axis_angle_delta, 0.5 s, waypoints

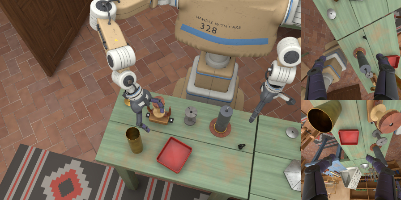R 502 -188 247, 16 45 -88, -94 34 1, 79, tips 0 -48 146, 0 48 146. L 345 198 251, 0 0 -100, 92 -40 0, 126, tips 0 75 146, 0 -74 147. Base. Camera 936 -16 1292, -43 -18 -88, -27 96 -6

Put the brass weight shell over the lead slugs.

right position: 5.3 -8.6 -3.6; rotation: -0.58 0.22 -0.78 5.5; gripper: 8.0; thumb: 0.0 -0.1 0.0; index: 0.0 0.0 0.0
left position: 0.0 0.0 0.0
base: 0.0 0.0 0.0
